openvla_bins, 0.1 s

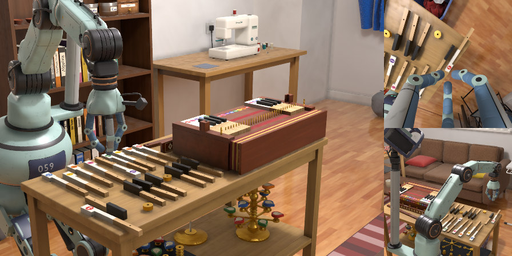R -206 47 1261, 0 95 30, -66 23 -72, 17, tips 0 -17 147, 14 8 147, -14 8 146. Base. Camera 602, -1 -95 -30

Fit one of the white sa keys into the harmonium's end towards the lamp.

128 128 128 128 128 128 30 128 128 128 128 128 128 128 128 128 128 123 128
